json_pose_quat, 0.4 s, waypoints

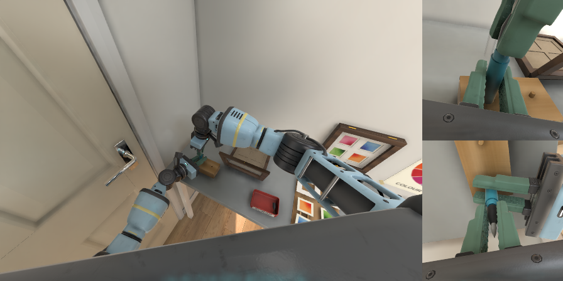R 551 -21 123, 9 11 -99, -82 57 -1, 12. L 559 -31 66, 60 -78 -18, -79 -62 2, 16. Base. Head -8 45. Camera 116 -11 629, 70 -10 -71, -14 -99 0
{"right": {"position": [0.551, -0.021, 0.123], "rotation": [0.065, -0.463, 0.883, 0.029], "gripper": 0.012}, "left": {"position": [0.559, -0.031, 0.066], "rotation": [0.287, 0.693, -0.330, 0.573], "gripper": 0.016}, "base": [0.000, 0.000, 0.000], "head": [-0.139, 0.785]}

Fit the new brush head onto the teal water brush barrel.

{"right": {"position": [0.550, -0.020, 0.123], "rotation": [0.065, -0.044, 0.997, 0.011], "gripper": 0.008}, "left": {"position": [0.560, -0.032, 0.066], "rotation": [0.282, 0.692, -0.330, 0.577], "gripper": 0.008}}
